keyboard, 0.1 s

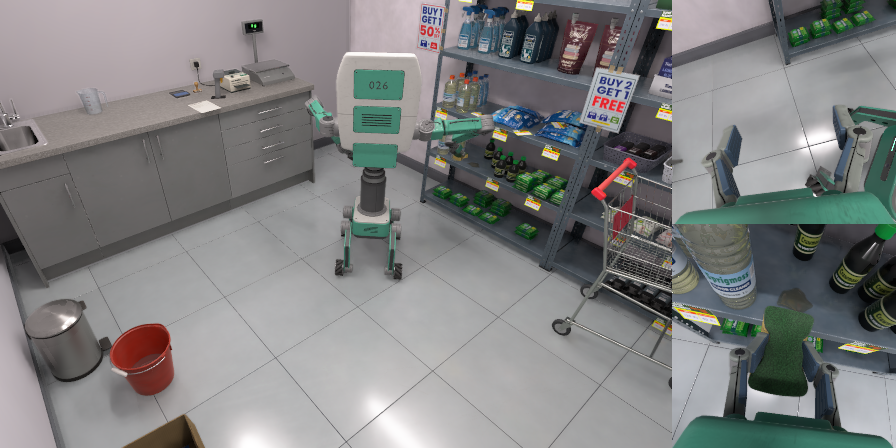R 879 1346 2773, 54 71 45, 64 0 -77, 39. L 183 1390 2781, 62 67 41, 55 0 -83, 102. Base. Camera 1955, 0 57 82, 100 0 0

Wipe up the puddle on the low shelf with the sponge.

R> d6 f9 s4 x2
